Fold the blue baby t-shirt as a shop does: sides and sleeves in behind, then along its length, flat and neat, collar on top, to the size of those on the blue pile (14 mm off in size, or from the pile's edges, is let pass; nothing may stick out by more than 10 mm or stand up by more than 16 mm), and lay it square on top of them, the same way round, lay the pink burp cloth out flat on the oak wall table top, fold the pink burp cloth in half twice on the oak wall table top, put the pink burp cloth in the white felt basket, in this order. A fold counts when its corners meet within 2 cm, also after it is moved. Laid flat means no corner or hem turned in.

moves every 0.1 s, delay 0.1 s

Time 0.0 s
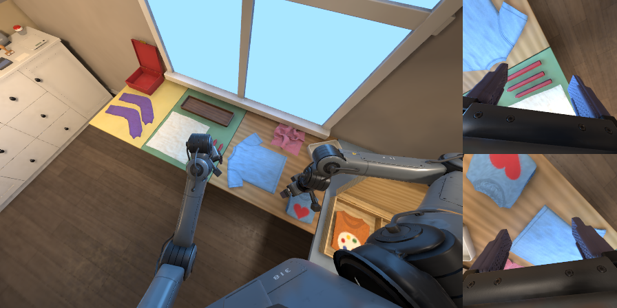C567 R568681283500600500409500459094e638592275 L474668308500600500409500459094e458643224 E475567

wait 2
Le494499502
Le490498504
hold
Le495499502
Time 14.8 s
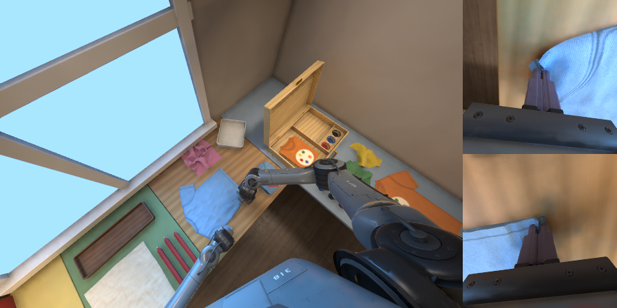C567 R519737284500600500570500429005e586630289 L492737233501600500430501571002e442648165 E475567

Le515500491
L498501500e515500492
R499499501499500499500 L498494501499500500500e511499492
R499496501498500497500 L497487501498500499500
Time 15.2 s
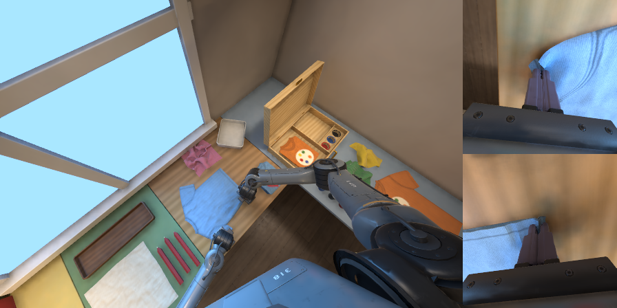C567 R519737284500600500570500429005e586630289 L492737233501600499430501571002e447648162 E475567

R499495501497500497500 L497484503498500498500
R499494501497500498500 L497484503497500497500
R499494501497500497500 L497484504497500497500
R498495502497500497500 L495484506497500497500
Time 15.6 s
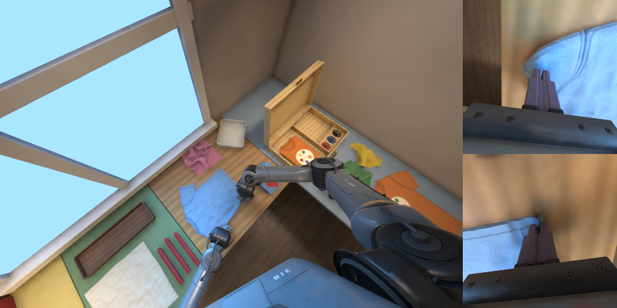C567 R519734284504600496570494429005e583630290 L491730234505600496430506571002e450648159 E475567

R497495502497500497500 L492485508497500498500
R499495503498500497500 L492486508497500498500
R498496503498500497500 L492487509497500498500
R497496502497500497500 L491488510497500497500
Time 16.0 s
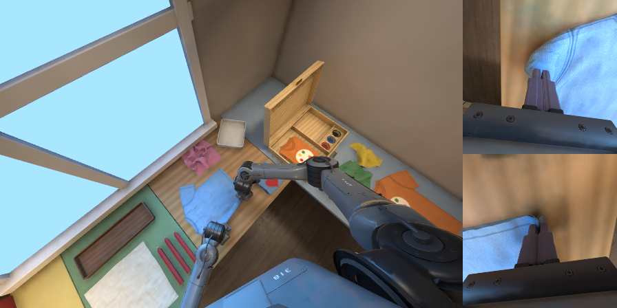C567 R517732285509599491569487429005e578630291 L487722238509599491431513571002e459647158 E475567

R496496503497500498500 L489489510497500497500
R497496504497500498500 L489490511498500498500
R497497503497500497500 L488491512498500498500
R496497504497500497500 L487492513497500497500
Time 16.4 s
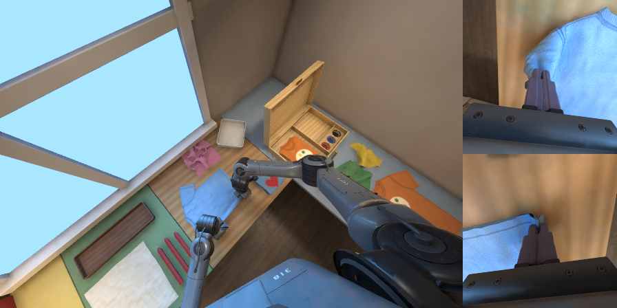C567 R516730286513598487569481430005e573630292 L482718242513598487431518570002e466648161 E475567

R496497504498500497500 L488494513497500497500
R497498504498500497500 L488495514497500498500
R496499503497500497500 L487496513497500498500
R496499505497500497500e485495505 L486497514497500498500
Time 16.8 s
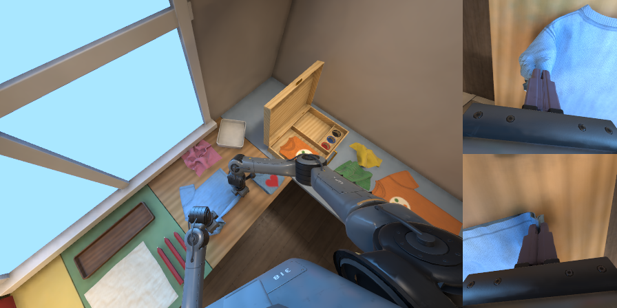C567 R515730288517597483568476430005e569629293 L477715248516597483432524569002e471649166 E475567

R496499505497500498500e485493507 L486499514497500498500
R496499505497500498500e485494505 L486500515498500498500
R496499503497500497500e483495504 L487502514498500497500
R497500503498500497500e485495503 L488503511497500498500
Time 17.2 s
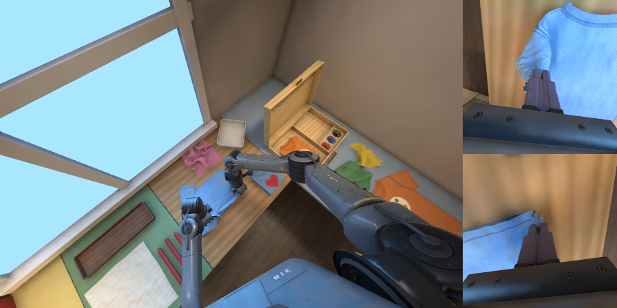C567 R513729290521595478567470432005e560626295 L470715254521595479433530568002e474650178 E475567

L494501507
R500500501 L498500502500500500500
hold
hold
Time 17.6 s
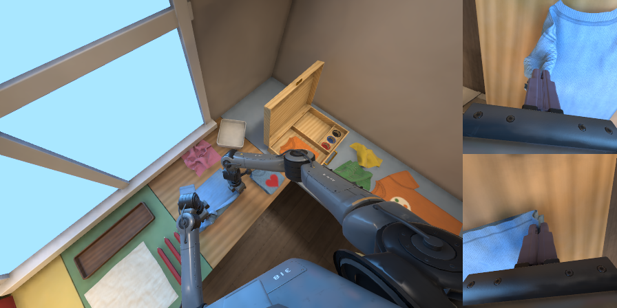C567 R512729290522595478566469432005e558626296 L469716256522595478433531568002e473650180 E475567

hold
hold
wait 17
L499500501500500499500
R498501501499500499500 L495503506499500498500
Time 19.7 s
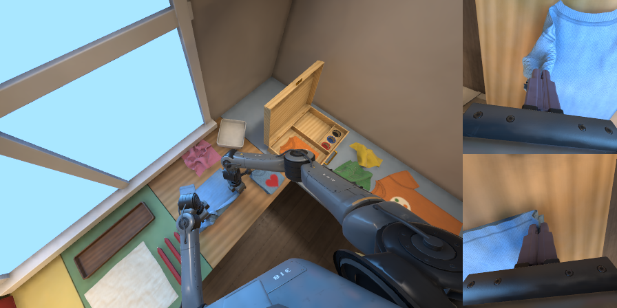C567 R512729291522595478566469432005e558626296 L469715256522595478433531568002e473650180 E475567

R497501503497500498500e484495501 L490505511497500498500
R496501504497500497500e481493502 L487506513497500498500
R496501505498500497500e481495500 L488507512498500497500
R497502502497500497500e481496498 L490509510497500497500
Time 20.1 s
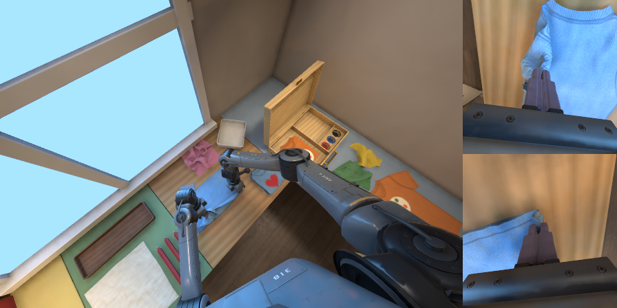C567 R511730292525594475565465433005e552624296 L465718260524594475435535567002e472650187 E475567

R498502502497500497500 L491510510497500498500
R497502504497500497500 L491511510498500498500
R497502503497500498500e479495495 L492512508498500498500
R498503501498500498500 L492512506497500498500
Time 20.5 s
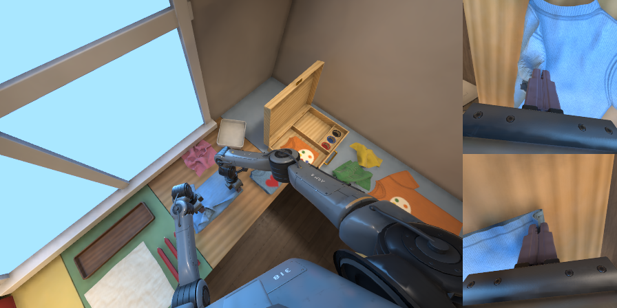C567 R510730293529591471564459435005e544623294 L461722264528591471436541565002e470650196 E475567

R499503502498500497500 L493513506497500497500
R499504501497499497500 L495514505498499497500
R499504500497500497500 L496513504498500498500
R502506494497500497500e472499480 L498512502498500498500
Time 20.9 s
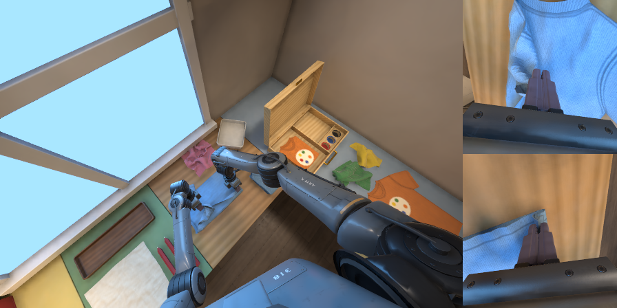C567 R509732294533588467562453437005e529622287 L458729267533589467438547563002e465648206 E475567

R502506496498500498500e479499483 L498511501498500498500
R500500504e481499484 L500509500
R497496507e488499489 L500505501499500499500
hold
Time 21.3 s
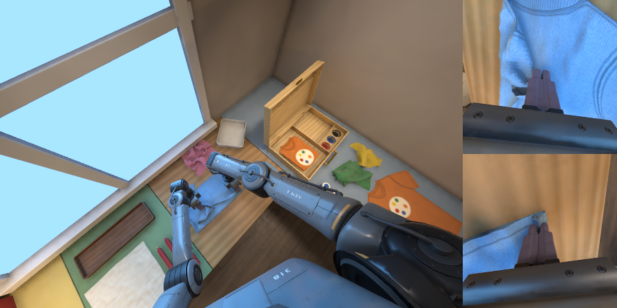C567 R509733293535587464561450438005e522621281 L457733268535587465439550562002e463647209 E475567

hold
hold
hold
hold
